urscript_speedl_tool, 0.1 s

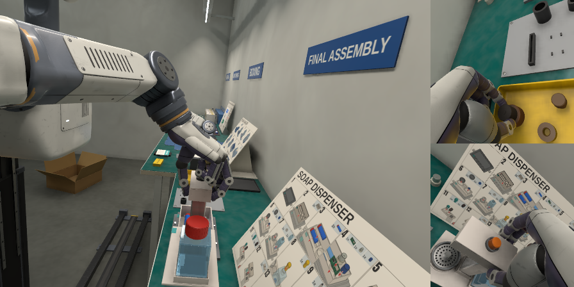R -4 199 449, 0 100 0, 100 0 7, 36, tips 16 21 124, 23 72 125, 6 72 125, -10 43 56, -22 42 51. L 30 405 1092, -3 100 -1, -56 -1 83, 9, tips 15 -30 124, 15 -64 125, 6 -45 63, -10 -42 56, -22 -41 51. Base. Camera 447, 3 22 97, 99 -12 0

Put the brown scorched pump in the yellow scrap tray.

speedl(in_tool([0.000, 0.000, 0.000, 0.00, 0.00, 0.00]), a=5) # right
rq_move(199) # right
set_thumb([0.000, 0.000, 0.000]) # right
set_index([0.000, 0.000, 0.000]) # right
set_middle([0.000, 0.000, 0.000]) # right
set_ring([0.000, 0.000, 0.000]) # right
set_little([0.000, 0.000, 0.000]) # right
speedl(in_tool([0.000, 0.000, 0.000, 0.00, 0.00, 0.00]), a=5) # left
rq_move(255) # left
set_thumb([-0.005, 0.071, 0.020]) # left
set_index([-0.010, -0.070, 0.020]) # left
set_middle([0.000, 0.000, 0.000]) # left
set_ring([0.000, 0.000, 0.000]) # left
set_little([0.000, 0.000, 0.000]) # left
set_base([0.000, 0.000, 0.00])
